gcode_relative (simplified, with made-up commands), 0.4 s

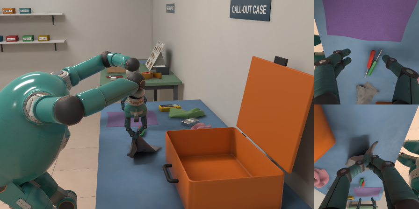R 445 -273 925, 0 25 -97, -100 0 0, 0, tips 0 -3 146, 12 1 147, -12 6 148. L 470 153 904, 0 -1 -100, 100 1 0, 74, tips 0 46 145, 12 -45 147, -12 -45 147. Base. Camera 346 -1591 1419, 13 95 -27, 99 -14 -1

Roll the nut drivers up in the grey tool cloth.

T1 G91 G1 X-4.4 Y-17.2 Z-21.7 A0.0 B0.0 C0.0 S0.4
T2 G91 G1 X0.0 Y0.0 Z0.0 A0.0 B0.0 C0.0 S75.1
